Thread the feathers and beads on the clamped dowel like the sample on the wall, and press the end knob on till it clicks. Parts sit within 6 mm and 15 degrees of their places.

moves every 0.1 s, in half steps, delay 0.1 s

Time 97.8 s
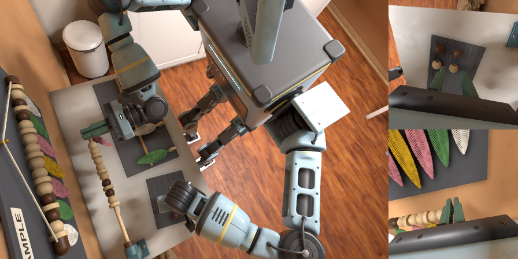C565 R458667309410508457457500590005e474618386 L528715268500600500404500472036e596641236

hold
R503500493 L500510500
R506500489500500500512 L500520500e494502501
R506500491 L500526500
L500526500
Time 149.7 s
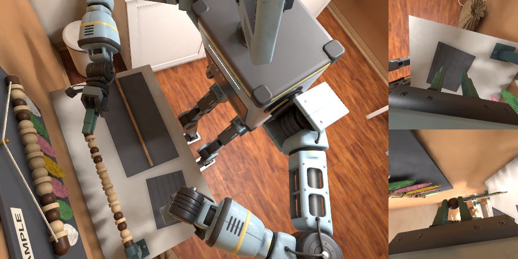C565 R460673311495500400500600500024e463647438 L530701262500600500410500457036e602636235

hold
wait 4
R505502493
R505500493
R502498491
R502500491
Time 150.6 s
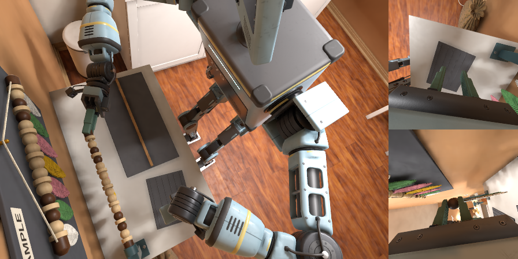C565 R460673311495500400500600500024e463647438 L530701262500600500410500457036e602636235

R500500492
hold
R500502492
hold
R500504492
R500506492
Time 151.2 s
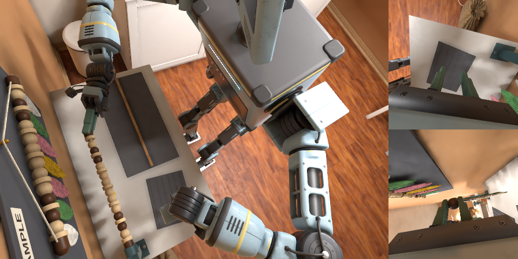C565 R460673311495500400500600500024e463647438 L530701262500600499410500457036e602636235

R503506493
hold
R505504493
R505506495
R507504494
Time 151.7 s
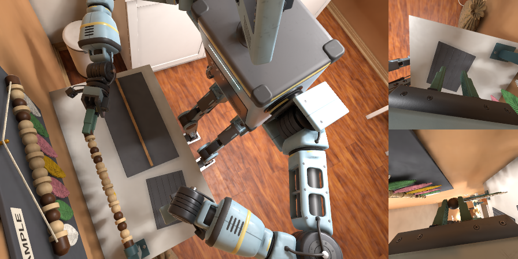C565 R460673311495499400500600499024e463648438 L530701262500600500410500457036e602636235

R507502494
R507500494
hold
R507498494
R505496493
hold
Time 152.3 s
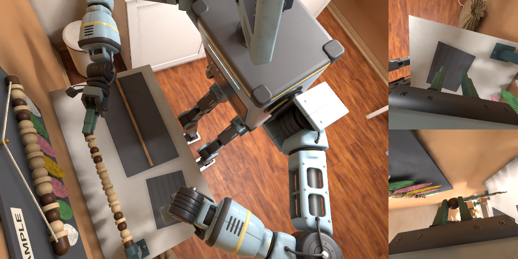C565 R460673311495500400500600500024e463647438 L530701262500600500410500457036e602636235

R505494493
R502494491
R500496490
hold
R498496490
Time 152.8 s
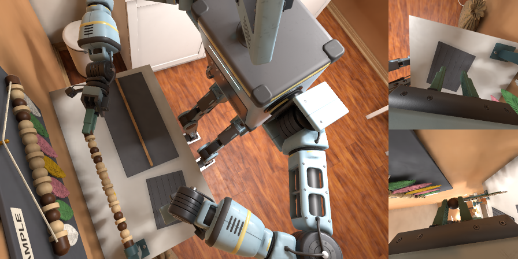C565 R460673311495501400500600501024e463647438 L530701262500600499410500457036e602636235

R498498488
R496500489
R494500489
R494502489
R494504489
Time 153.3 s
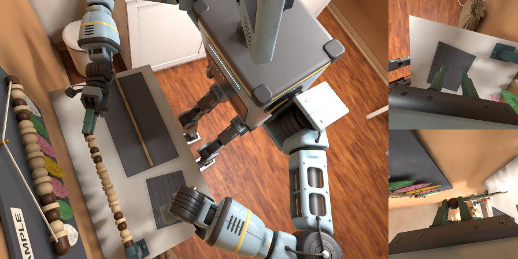C565 R460673311496500400500600500024e463648438 L530701262500600499410500457036e602636235

R496504491
R498504492
R501504494
R503502495500500500500
R505500495
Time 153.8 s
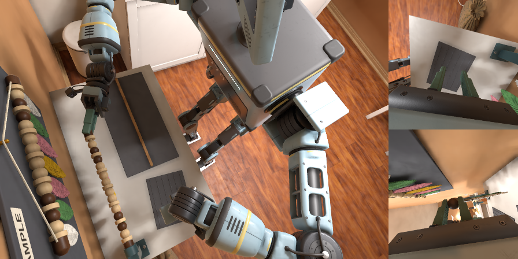C565 R460673311495500400500600500024e463648438 L530701262500600500410500457036e602636235

R507500494
R507498496
hold
R507500494
R509500494
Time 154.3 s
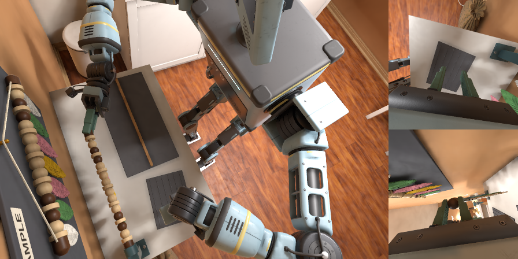C565 R460673311495500400500600500024e463648438 L530701262500600500410500457036e602636235

hold
R511500496
R513502495
R514502497
R516500497
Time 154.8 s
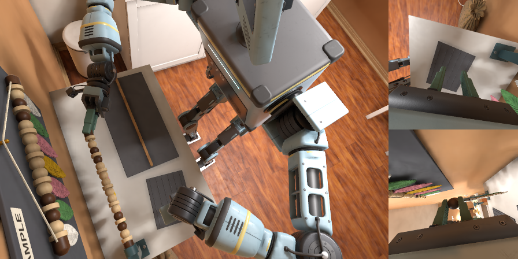C565 R460673311494499400500600499024e463648438 L530701262500600500410500457036e602636235

R518500498
R520500498
R522498497
R518498496
R515498493500498500500
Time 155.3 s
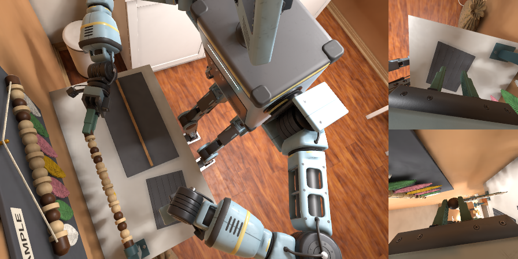C565 R460673311493499400500600499024e463647438 L529701262500600500410500457036e602636235

R512498491500500500500
R512498489500500502500
R502500498500500500500
hold
hold
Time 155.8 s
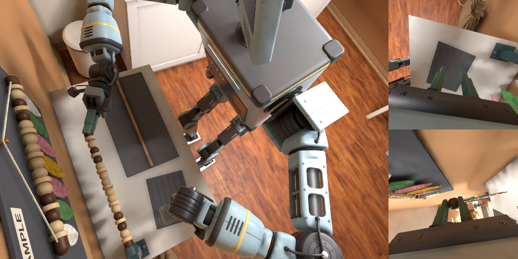C565 R460673310492500400500600500024e463647438 L530701262500600500410500457036e602636235

hold
hold
R500500502
R499500504
R497500507
hold
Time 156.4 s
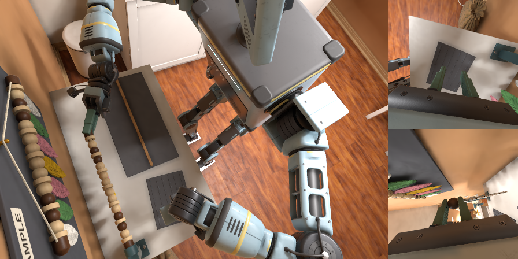C565 R460673310492500400500600500024e463647438 L530701262500600500410500457036e602636235

hold
R500500502
R500500500500500500514
R500500500
R500500500
hold
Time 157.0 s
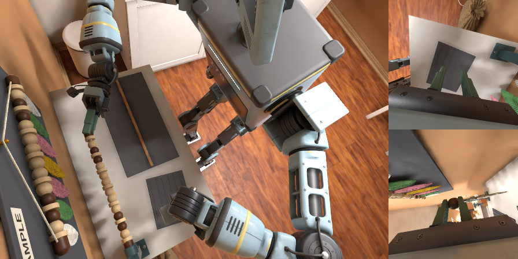C565 R460673310493500400500600500024e463647438 L530701262500600500410500457036e602636235

hold
hold
hold
R494502511
R489502527
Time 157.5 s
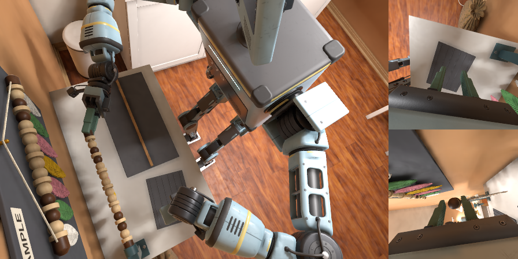C565 R460673311493500400500600500037e463647438 L530701262500600500410500457036e602636235

R486502550
R488498568
R497498570498500500500e518496566
R506498558
R508498539
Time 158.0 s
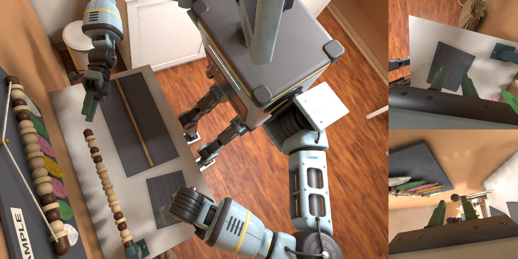C565 R458673326492499400500600499038e466648452 L530701262500600500410500457036e602636235

R505502523
R502502510
hold
hold
hold
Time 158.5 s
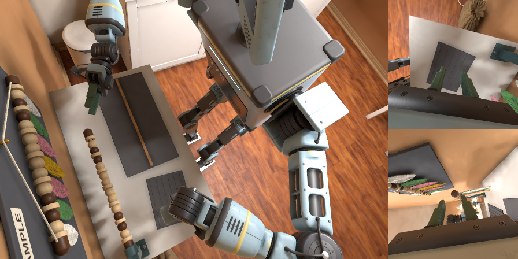C565 R459673330492499400500600499038e468647458 L530701262500600500410500457036e602636235

hold
hold
hold
hold
hold
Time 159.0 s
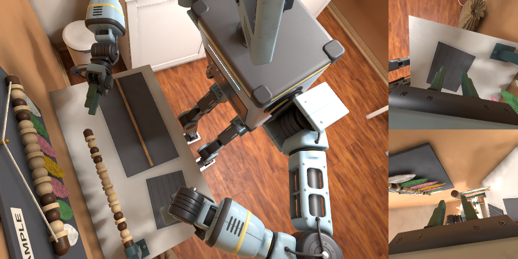C565 R459673330492499400500600499038e468647458 L530701262500600500410500457036e602636235

done
